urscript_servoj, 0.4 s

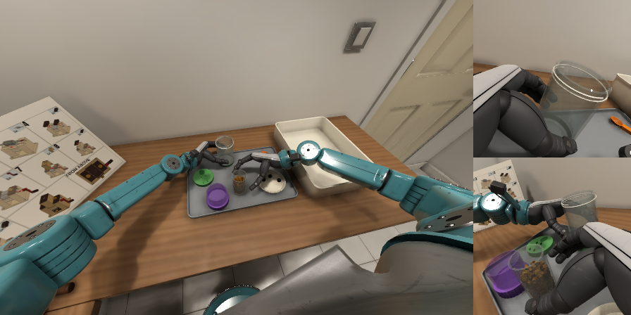R joints 18 59 -28 106 113 -39 2, 433 -187 880, -23 81 -53, 96 27 0, 69, tips 15 5 125, 21 89 126, 4 89 125. L joints 69 2 -85 52 118 -13 14, 580 -171 867, -21 -86 -47, -97 24 0, 59, tips 15 -9 124, 21 -82 125, 4 -83 125. Torso joints 278. Base. Head -24 47. Camera 152 -33 1333, 62 -28 -73, -41 -91 0
servoj([0.3134, 1.0250, -0.4889, 1.8495, 1.9639, -0.6885, 0.0376]) # right
rq_move(71) # right
set_thumb([0.015, 0.005, 0.125]) # right
set_index([0.021, 0.089, 0.126]) # right
set_middle([0.004, 0.089, 0.125]) # right
servoj([1.2031, 0.0321, -1.4792, 0.9044, 2.0573, -0.2282, 0.2508]) # left
rq_move(98) # left
set_thumb([0.015, -0.009, 0.124]) # left
set_index([0.021, -0.082, 0.125]) # left
set_middle([0.004, -0.083, 0.125]) # left
set_torso([0.278])
set_base([0.000, 0.000, 0.0000])
set_head([-0.4234, 0.8255])

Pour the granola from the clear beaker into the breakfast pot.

servoj([0.3192, 1.0126, -0.5268, 1.8875, 1.9019, -0.6443, 0.0922]) # right
rq_move(149) # right
set_thumb([0.016, 0.019, 0.125]) # right
set_index([0.021, 0.073, 0.126]) # right
set_middle([0.004, 0.072, 0.125]) # right
servoj([1.2032, 0.0325, -1.4796, 0.9052, 2.0570, -0.2276, 0.2508]) # left
rq_move(137) # left
set_thumb([0.016, -0.038, 0.120]) # left
set_index([0.020, -0.063, 0.123]) # left
set_middle([0.004, -0.073, 0.123]) # left
set_base([0.000, 0.000, 0.0002])
